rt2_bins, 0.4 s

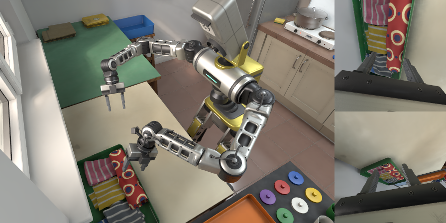R 495 -229 164, 16 52 -84, -96 28 -1, 60. L 557 105 134, 44 -3 -90, -88 18 -43, 70. Base. Camera 668 553 919, -36 -60 -72, -86 51 0

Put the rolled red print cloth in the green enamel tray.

0 128 128 128 128 128 128 117 128 128 129 131 129 127 93 128 128 128
